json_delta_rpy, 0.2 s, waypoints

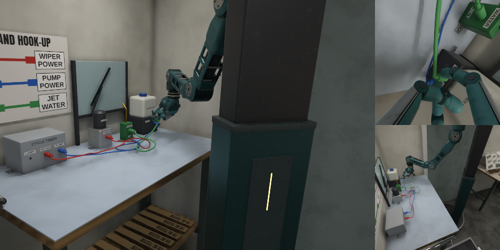R 607 98 84, 49 40 -77, 60 49 63, 22, tips 0 30 105, 13 8 152, -12 7 151. Base. Camera -666 398 391, 91 -33 -24, -33 -94 5

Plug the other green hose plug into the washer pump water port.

{"arm": {"position": {"x": -0.1, "y": 1.1, "z": -4.3}, "rotation": {"roll": -0.2, "pitch": 0.3, "yaw": 0.0}, "grip": 0.05, "thumb": {"thumb_x": 0.0, "thumb_y": -0.1, "thumb_z": 0.1}, "index": {"index_x": -16.8, "index_y": -9.7, "index_z": -9.5}, "middle": {"middle_x": 15.0, "middle_y": -8.6, "middle_z": -8.6}}, "base": {"forward": -0.1, "left": 0.0, "turn_left": 0.0}}
